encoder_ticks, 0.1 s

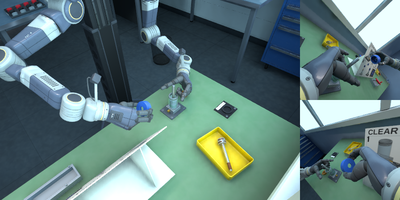R joints 74 75 -101 84 139 -45 -12, 505 -217 200, -15 80 -58, 98 18 0, 46, tips 15 15 124, 24 76 125, 6 77 125, -10 43 56, -22 42 51. L joints -10 -1 3 80 102 -45 -22, 472 -29 117, 3 -100 -5, -100 -3 -8, 70, tips 16 11 123, 15 -104 124, 6 -43 74, -10 -41 64, -21 -39 59. Torso joints 621. Base. Camera 901 -481 751, -54 41 -73, 66 75 -7
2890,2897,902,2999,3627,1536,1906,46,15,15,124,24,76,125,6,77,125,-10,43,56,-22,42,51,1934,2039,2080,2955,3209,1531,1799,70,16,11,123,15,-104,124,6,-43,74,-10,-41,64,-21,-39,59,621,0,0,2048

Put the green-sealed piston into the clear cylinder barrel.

2890,2897,902,2999,3627,1536,1906,31,18,49,115,21,59,121,6,61,121,-10,43,56,-21,42,51,1934,2039,2080,2956,3209,1531,1799,71,15,12,124,15,-106,124,6,-43,73,-10,-41,64,-21,-39,60,621,0,0,2048
